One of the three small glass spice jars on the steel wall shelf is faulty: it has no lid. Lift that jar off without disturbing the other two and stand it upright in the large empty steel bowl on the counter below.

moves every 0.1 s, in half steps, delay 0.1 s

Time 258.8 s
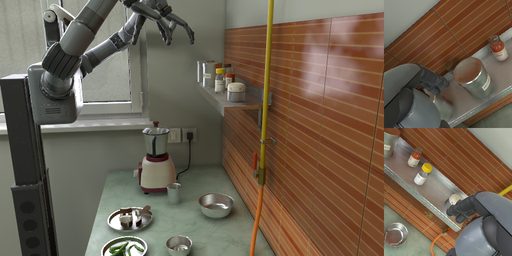C515 R464508561499600500598501518096t517487622i529606624m506607625r482607621e404521504 L487508665501600500402501481096t517513622i529394624m506393625r482393621e406509714

hold
R509502509502502500500t500506502i499494501m500494500r501494500
R525504522502506498500t500511502i499489501m500488500r501488500
R547508539504514499500t500512501i499488501m500488500r501488500
R566510557509520497500t500512500i499489500m500488500r501489500
R581512569511526496500t500504500i500498500m500499500r500495500
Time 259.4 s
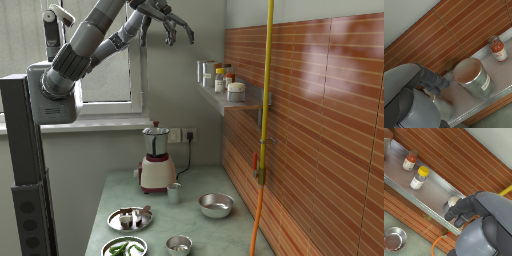C515 R473509568500600504600499509075t517501624i528592625m506593625r483593621e414522509 L487508665501600500402501481096t517513622i529394624m506393625r482393621e406509714

R584512573513530496500t500517500i499490500m500495500r500496500
R584514573513532496500t500503500i500499500m500499500
R584514571513534494500t500514499i499493500m500494499
R582514571515534494500t500494500i500502500m500498500
R582514571515534494500t500494500i500502500m500499500
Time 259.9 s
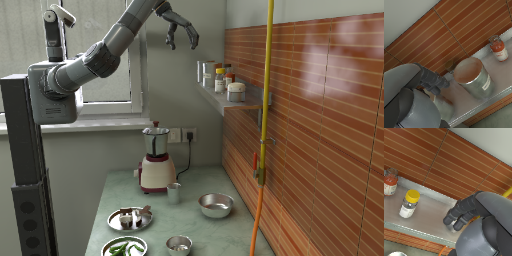C515 R496513589506599514598497479057t517513624i527585625m506588624r484589621e431520526 L487508665501600500402501481096t517513622i529394624m506393625r482393621e406509714

R584516571515536494500
R584520573515536494500
R584522573515534494500 L500500502
R584524573513534494500
R580528571513534494500
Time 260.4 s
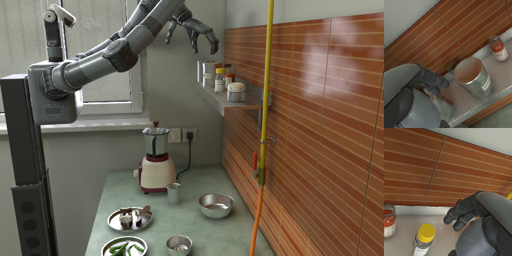C515 R519518609516596523586498449067t517505624i527588625m506588624r484589621e441518549 L487508666501600500402501481096t517513622i529394624m506393625r482393621e406509714

R580534571513530494500
R573542564511526494500
R561548554509522495500
R545546539507516497500
R531540525
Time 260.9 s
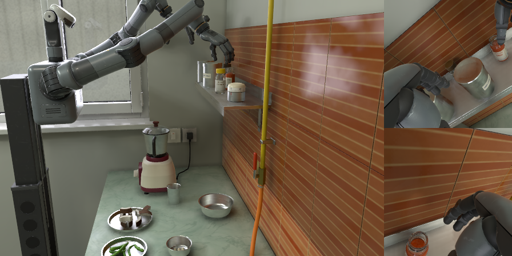C515 R536529625525593526572500431067t517505624i527588625m506588624r484589621e444518573 L487508666501600500402501481096t517513622i529394624m506393625r482393621e406509714

R517524511502502498500
R506510501
hold
hold
R502502500
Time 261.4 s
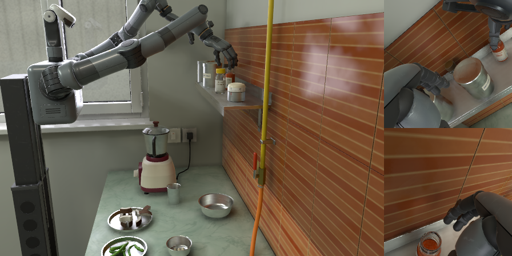C515 R538532626526593527572500430067t517505624i527588625m506588624r484589621e444519575 L487508665501600500402501481096t517513622i529394624m506393625r482393621e406509714

R507516505500496500500
R513532508500494500500
R519544511500494500500
R518546513500494500500t500501500i500499500m500497500r500498500
R514538514t500507500i499493500m500492500r501492500
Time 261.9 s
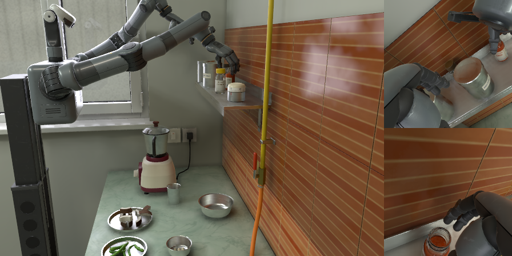C515 R541539628525593527574500433067t517505624i527588625m506588624r484589621e444521576 L487508666501600500402501481096t517513622i529394624m506393625r482393621e406509714

R508526511t500510500i499489500m500488500r501488500
R503512507t500510500i499489500m500488500r501488500
Rt500509500i499489500m500489500r501489500
Rt500509500i499494500m500495500r500495500
Rt500500499i500499500m500501500r500495500
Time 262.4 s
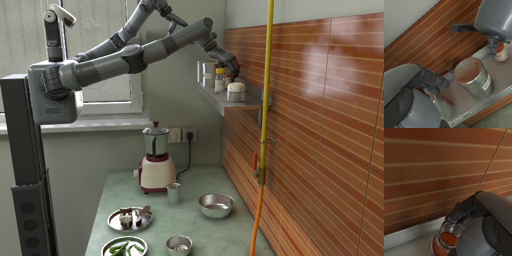C515 R543544630525593528575500434039t517518624i526573625m506573625r485573621e445524578 L487508666501600500402501481096t517513622i529394624m506393625r482393621e406509714

Rt500503499i500498499m500499499r500496500
Rt501508498i500494498m500496498
Rt501513498i499492498
Rt501510498i500495499m500497499
Rt500509499i500494500m500495500r500497500
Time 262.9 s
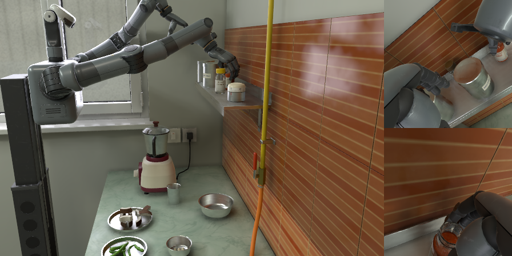C515 R543545630525593528575500434036t517520623i526571624m506573624r485569621e445524578 L487508666501600500402501481096t517513622i529394624m506393625r482393621e406509714

R500496500
R500488500
R498478500
R494462501
R488448502
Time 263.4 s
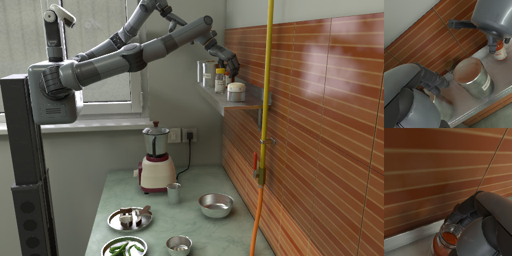C515 R543540630525593528575500434036t516519623i526570625m506572625r486566621e444521580 L487508665501600500402501481096t517513622i529394624m506393625r482393621e406509714

R473438504t502512498i500494498
R463440506t502513498m500495499
R465452505t502515497i499493498m500494498
R473468504
R486484500t502516497i499491498m500492498r500498500
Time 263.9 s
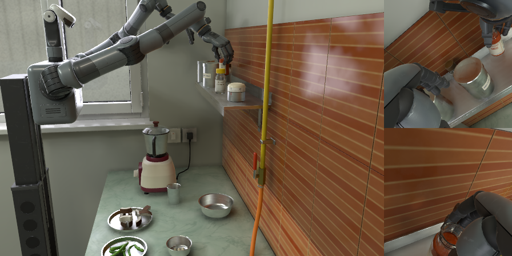C515 R535527632525593528575500434035t517519623i526570624m506572625r486566621e442515579 L487508666501600500402501481096t517513622i529394624m506393625r482393621e406509714

hold
R500500500
hold
hold
hold
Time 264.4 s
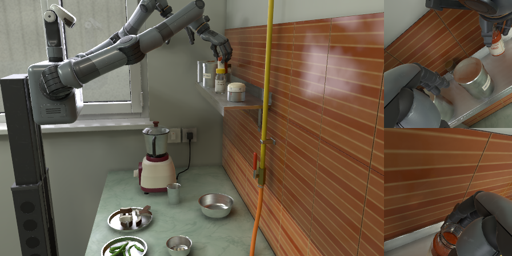C515 R535526632525593528575500434035t517519623i526570624m506572625r486564621e442515579 L487508666501600500402501481096t517513622i529394624m506393625r482393621e406509714

hold
R496498499
hold
hold
hold
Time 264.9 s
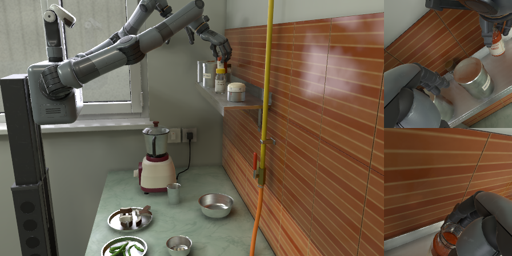C515 R535526632525593528575500434035t517519623i526570624m506572625r486564621e442515578 L487508666501600500402501481096t517513622i529394624m506393625r482393621e406509714

R482498497e507514479
R460496494
R437494486
R416496481
R400498479
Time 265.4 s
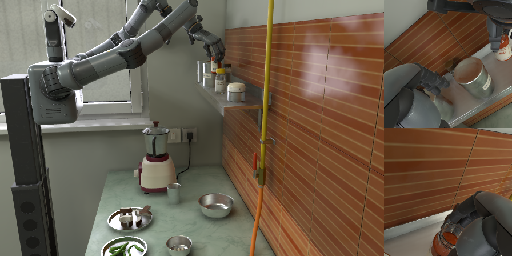C515 R525526630525593528575500434035t517519623i526570624m506572625r486564621e444518570 L487508666501600500402501481096t517513622i529394624m506393625r482393621e406509714

R392500478
R394514476500498500500e486492421
R405534473e476480419
R428562469e477492426
R453584465499498504500
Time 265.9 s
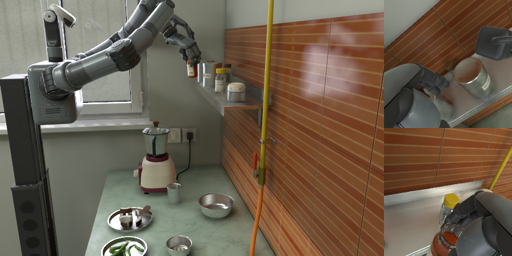C515 R499531624526592529575499434035t517519623i526570624m506572625r486564621e442518548 L487508666501600500402501481096t517513622i529394624m506393625r482393621e406509714

R479598464
R495604465499498504500
R505604468498496502500
R506602471
R505600470500498500500
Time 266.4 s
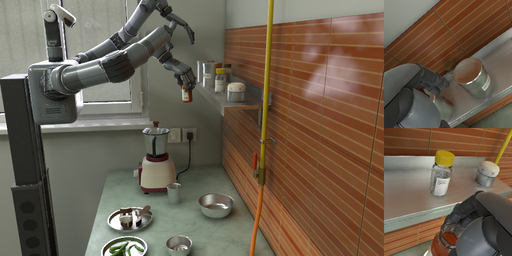C515 R496561614524593528577499436035t517519623i526570624m506572625r486564621e438529531 L487508665501600500402501481096t517513622i529394624m506393625r482393621e406509714

R505602470500496500500
R507602469500496500500
R509602467
R515600468500498500500
R521600471500496500500
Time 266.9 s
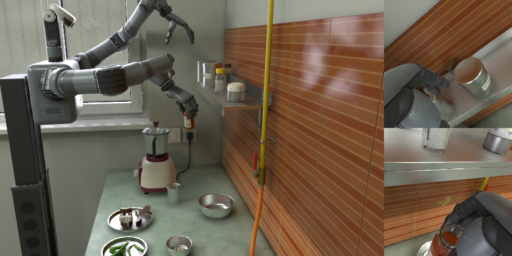C515 R498589605523593529579500439035t517519623i526570624m506572625r486564621e434539523 L487508665501600500402501481096t517513622i529394624m506393625r482393621e406509714

R529598472500496500500
R535596471500496500500
R541592470
R547590471500498500500
R553588472500498498500
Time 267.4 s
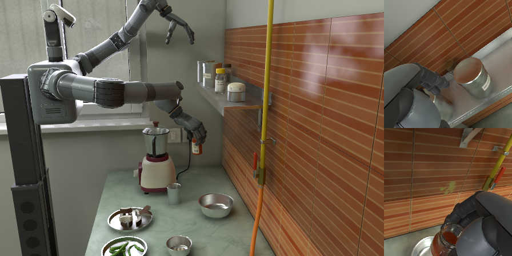C515 R508615597522593530581500441035t517519623i526570624m506572625r486564621e433549522 L487508665501600500402501481096t517513622i529394624m506393625r482393621e406509714

R555588472500498498500
R550590475500498500500
R546592479500498500500
R537590483
R526582486500498498500
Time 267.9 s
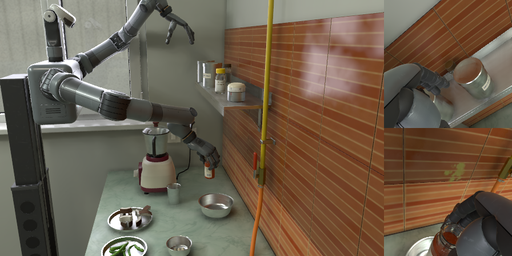C515 R519638592521593530582500443035t517519623i526570624m506572625r486564621e435558527 L487508665501600500402501481096t517513622i529394624m506393625r482393621e406509714

R513566492
R507546497
R502522500
R500504502
hold
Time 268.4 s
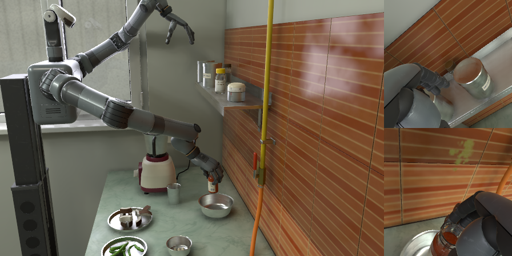C515 R522652590521593531583500444035t517519623i526570624m506572625r486564621e436566532 L487508665501600500402501481096t517513622i529394624m506393625r482393621e406509714

hold
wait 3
R502498500
hold
hold
hold
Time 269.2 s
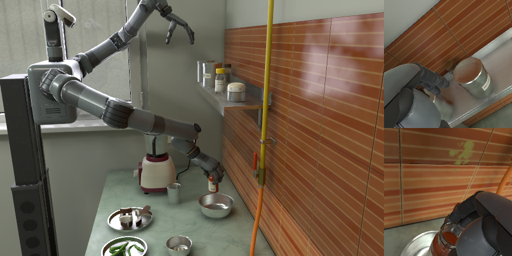C515 R523651590521593531583500444035t517519623i526570624m506572625r486564621e436566532 L487508666501600500402501481096t517513622i529394624m506393625r482393621e406509714

R504516501
R508534499
R510554500
R512564500
R506564501
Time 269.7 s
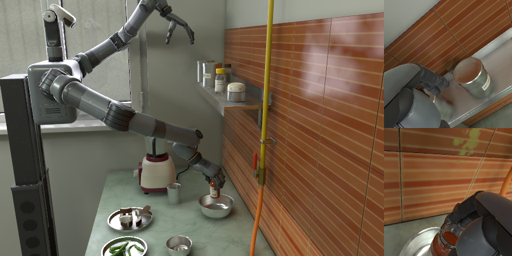C515 R525662590521593531583500444035t517519623i526570624m506572625r486564621e437572538 L487508665501600500402501481096t517513622i529394624m506393625r482393621e406509714

R500556500t501516497m500491497
R498546500
R498538498500502500500
R500526500
R500518500
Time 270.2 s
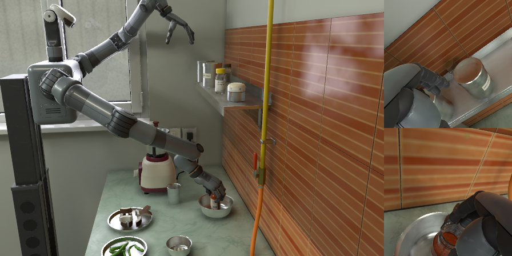C515 R525673590521593531583500444035t517519623i526570624m506572625r486564621e437578544 L487508665501600500402501481096t517513622i529394624m506393625r482393621e406509714

hold
R498502498
hold
hold
R500506500
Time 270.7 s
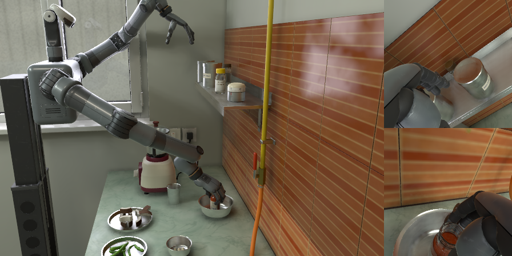C515 R525675590521593531583500443035t517519623i526570624m506572625r486564621e436579546 L487508666501600500402501481096t517513622i529394624m506393625r482393621e406509714

R500510500
R500510500
hold
hold
hold
R498504500t500508499i500496499m500496499
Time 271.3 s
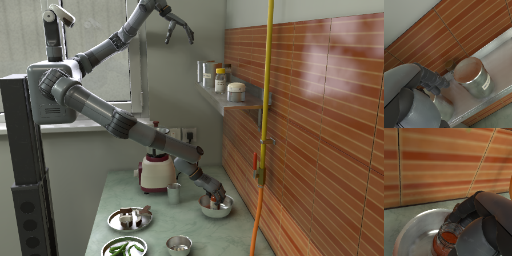C515 R525675590522593531582500443035t517519623i526570624m506571624r486564621e436579547 L486508666501600500402501481096t517513622i529394624m506393625r482393621e406509714

R498498500t499500500i500500501m500499500
Rt500499500i500501500m500501500r500501500
Rt500499500i500502500m500502500r500502500
Rt500499500m500502500r500503500
R500498500t500498500i500503500m500503500r500504500
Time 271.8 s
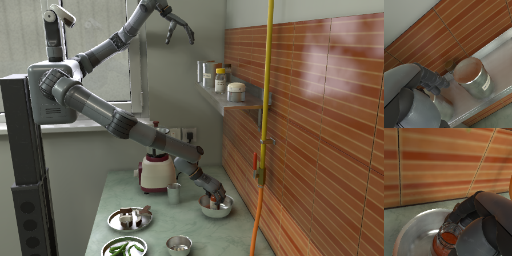C515 R525675590521593531582500443039t517517624i526572625m506573624r486565621e436579546 L487508666501600500402501481096t517513622i529394624m506393625r482393621e406509714

R498488500t500492500i501509500m500509500r499511500
R497476495t500499500i500504500m500503500r499510500
R495458491t500496500i501507500m500506500r499512500
R492440489t500492500i501510500m500509500r499514500
R483422477t500486500i501515500m500514500r499516500
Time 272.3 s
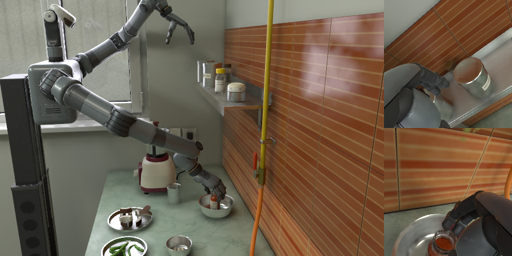C515 R524667589521593531582500443056t517510624i527582625m506583625r484582621e436574539 L487508666501600500402501481096t517513622i529394624m506393625r482393621e406509714

R475414466i501512500m500512500r499513500
R470416459500498500500
R470424457
R475442464
R484460475
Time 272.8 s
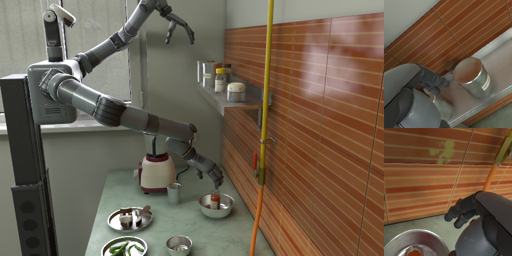C515 R517646578522593531583500444079t517499624i528594625m506595625r483595621e431560521 L487508665501600500402501481096t517513622i529394624m506393625r482393621e406509714

R492482489
R498494498
hold
hold
hold
